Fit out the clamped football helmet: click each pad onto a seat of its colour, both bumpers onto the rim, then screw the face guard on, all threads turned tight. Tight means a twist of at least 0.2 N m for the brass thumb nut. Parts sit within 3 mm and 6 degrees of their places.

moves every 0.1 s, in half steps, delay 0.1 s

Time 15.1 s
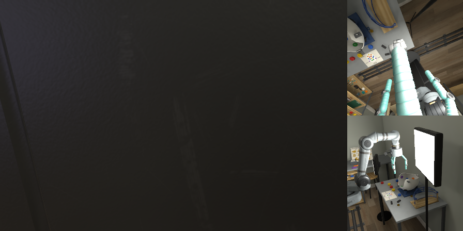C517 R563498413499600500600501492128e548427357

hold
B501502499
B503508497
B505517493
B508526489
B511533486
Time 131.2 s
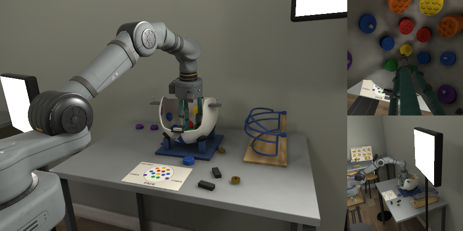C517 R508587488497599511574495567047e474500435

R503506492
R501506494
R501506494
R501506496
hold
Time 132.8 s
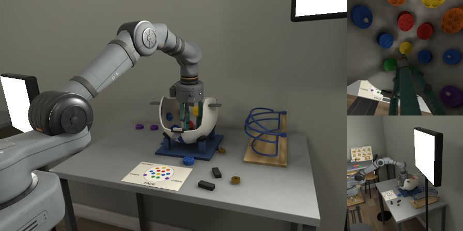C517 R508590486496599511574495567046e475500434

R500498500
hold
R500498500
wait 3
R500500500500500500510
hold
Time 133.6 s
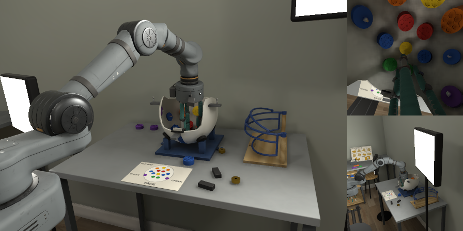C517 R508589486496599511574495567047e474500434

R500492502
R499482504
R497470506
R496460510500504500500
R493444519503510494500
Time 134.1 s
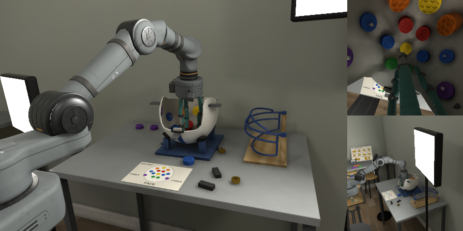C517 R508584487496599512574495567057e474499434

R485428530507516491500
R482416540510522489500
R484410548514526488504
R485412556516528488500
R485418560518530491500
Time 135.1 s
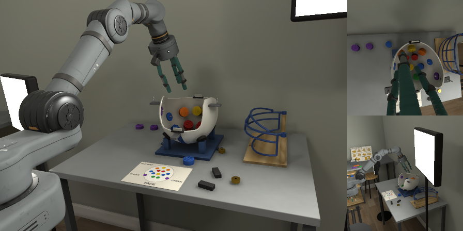C517 R498548517525591533592467520061e454491440

R456530588521526493500
R461550583521524493500
R472566575521524493500
R484580562519520495500
R494592550519518497500
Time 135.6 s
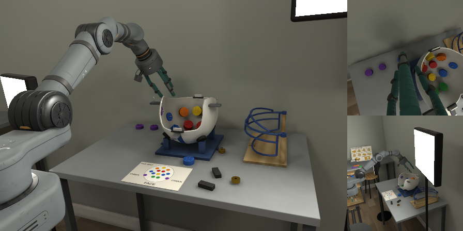C517 R488558537538583541592461493061e440498451

R508600538521516497500e478544527
R514600528520514499500
R520594517518512499500
R525582508516508500500
R524564504512504502500
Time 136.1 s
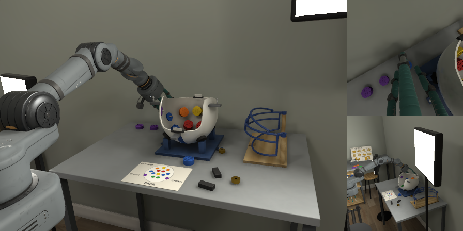C517 R491585547547573549588463470061e436511459

R518544501508502501500
R510522500
R504506499
hold
R500502498500500500500
hold
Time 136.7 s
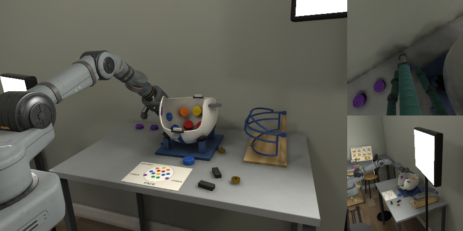C517 R494593548548571552588465467061e437518459

hold
R505516505
R510530512
R512536512
R508532511
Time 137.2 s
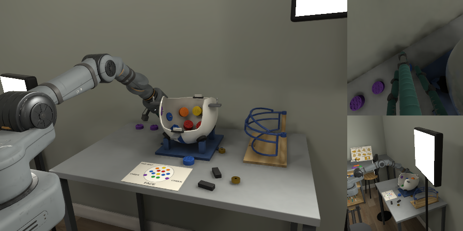C517 R495596549548571551588465467061e438522460

R505522507
R505516505
R503510505
R502506502500500500482
hold
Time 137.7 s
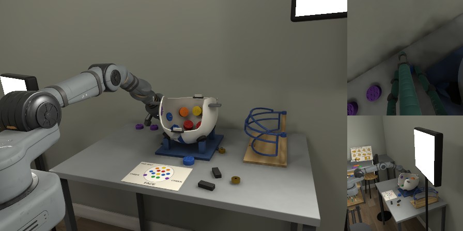C517 R497602551548571551588465467061e441528462

R500502502
R500502502
hold
hold
R500502500500500500494
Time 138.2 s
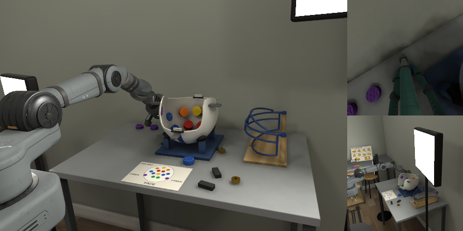C517 R497603551548571551588465467047e441529462

hold
hold
R497486495
R493466493496498497500
R487446492489492492500
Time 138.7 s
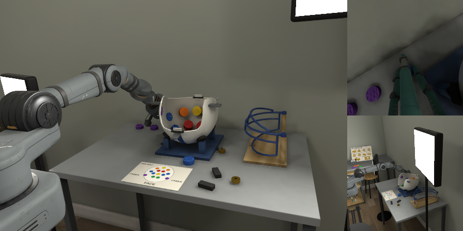C517 R497602551548571552588465467047e440528462

R483436489484488487500
R486426486478484484500
R488418486476482484500
R493418483476480484500
R497422481476478484500
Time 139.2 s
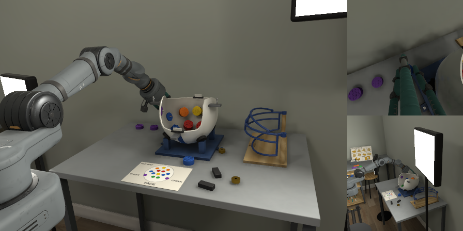C517 R493583548550573546586451485047e437513460

R499424480476476486500
R504428476476476486500
R508434473476476486500
R511438471476476486500
R515446468478476488500
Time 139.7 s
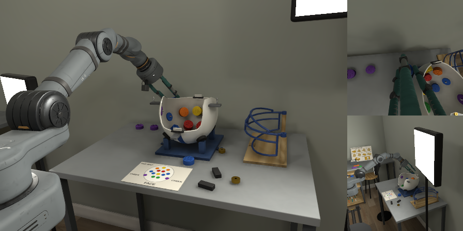C517 R493563542550576541578440517047e438503455

R520454465478476488500
R522464461478476488500
R524474461476476488500
R525486459475474490500
R526498460477474490500
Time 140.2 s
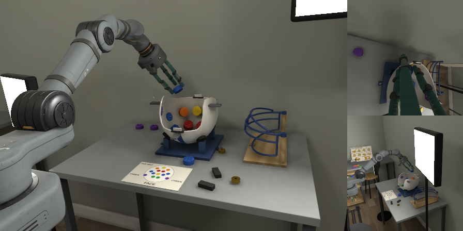C517 R498551532550579536564439547047e442496450

R525508457477474490500
R525516455477476490500
R527524458477476490500
R527532456475474492500
R527536456475474492500
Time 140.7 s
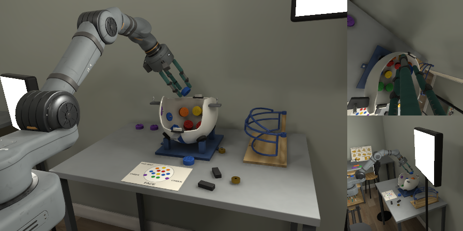C517 R505554520549582530543447573047e447490443

R527538458477474492500
R526540460479474493500
R526540462479474493500
R526542462477474490500
R526544464477474490500
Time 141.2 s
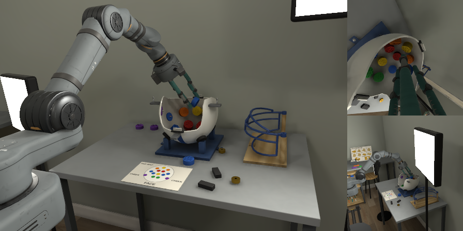C517 R512564509548584525521462590047e452488439

R527544468477476490500
R526542474477476490500
R523536481479478491500
R518530487481482491500
R515520494487488492500
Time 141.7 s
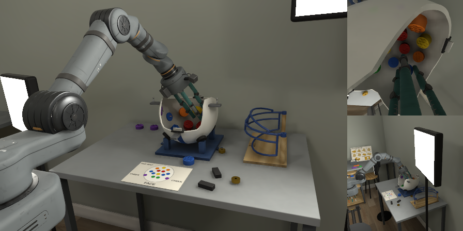C517 R520576500550585517493484598047e457491439

R510512498491492495500
hold
hold
hold
hold
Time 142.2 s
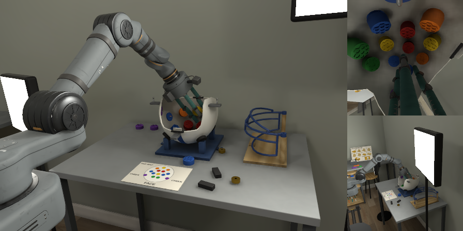C517 R522579499553584515486492599047e458493440

R508502499
R515504496
R515504496
R510502498
R508502499
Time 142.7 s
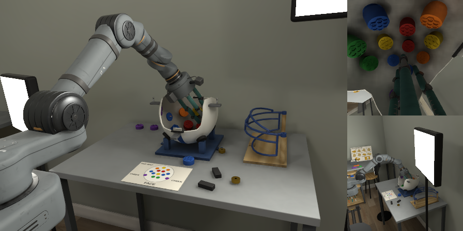C517 R524580498552584515486491599047e459494440

R510502498
R510502498
R508502499
hold
hold
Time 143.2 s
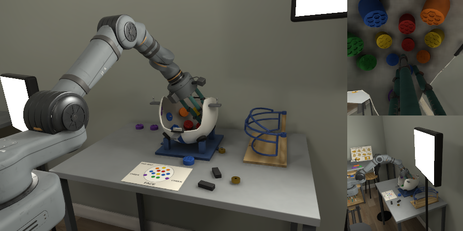C517 R526580498552584515486491599047e460495440

R513504494500500500490
R522508489500502500500
R533510485498504498500
R542514480
R544514480498504500500
R539512482
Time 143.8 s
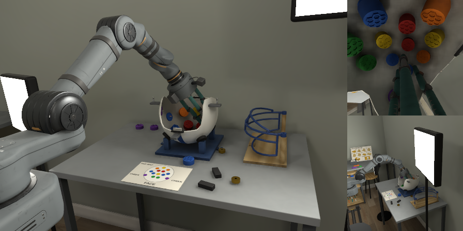C517 R526581498553583515486492599046e461496440

R526508488500502500500
R511504494500500500505
R504502499
R500500500500500500500
R500498500
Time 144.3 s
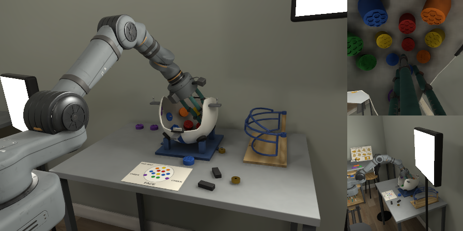C517 R526581498553584515486492599047e461495440

hold
hold
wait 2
R500500500500500500510
R500500500500500500509
R494494499
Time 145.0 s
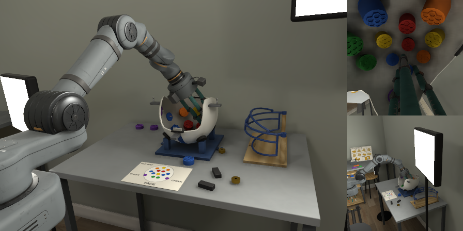C517 R526581498553584515486491599050e461495440

R486488498
R476480500
R467474501502504500500
R461462502510510502500
R455452505517518505500
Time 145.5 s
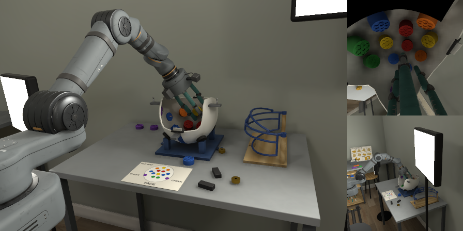C517 R520575498553584515488490599056e457491439

R450442510523522506500
R447436516525524506505
R448434520525526506500
R450438521525526506500
R452442525527524506500
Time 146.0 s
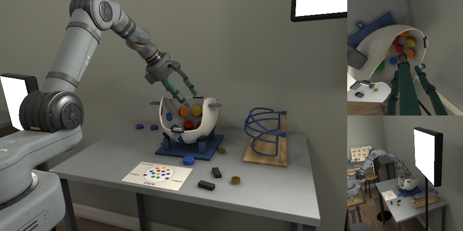C517 R508560502553582522508469595061e446482434

R453446527527524508500
R453452527525524508500
R453460529525524508500
R455468531527522508500
R457478532529522509500
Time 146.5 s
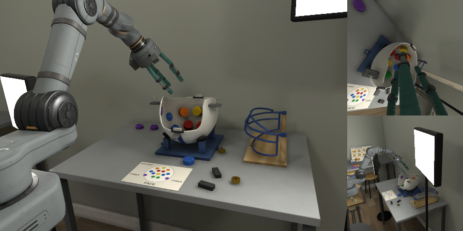C517 R493545510554578531534446577061e437478432

R456492534529522509500
R456506534527522508500
R458518534527522508500
R462524535529520511500
R462532535529520511500
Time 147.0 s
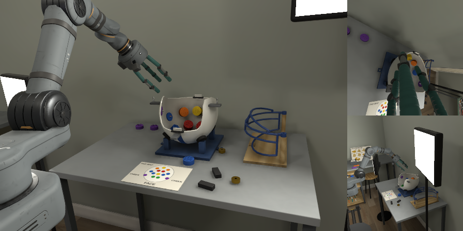C517 R482546520556573540552432551061e429478434

R465536533529520511500
R471532530523516510500
R480526523517512507500
R485522520515510506500
R483524520515510506500
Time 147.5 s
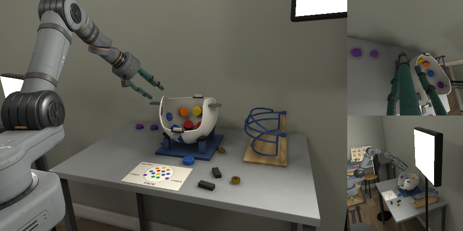C517 R475554528557568546564428527061e423481439

R483524520515508506500
R485526520515508506500
R486524522515510506500
R484528522517510507500
R481538531521512509500
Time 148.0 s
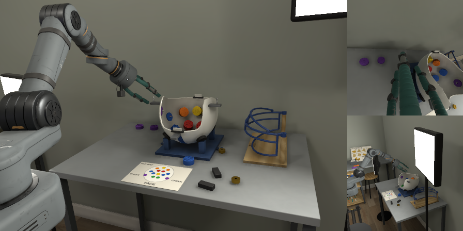C517 R470561534558564551570429510061e421485444

R475552541526516512500
R474560549530516515500e479552545
R476564551530516517500
R480564548530516517500
R488566549530516515500
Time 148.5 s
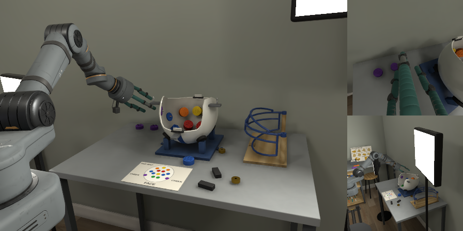C517 R465575544558558557577438485061e416497455

R495566548528514514500
R498562542526512514500
R503548531521508511500
R509534520515504508500
R506518511
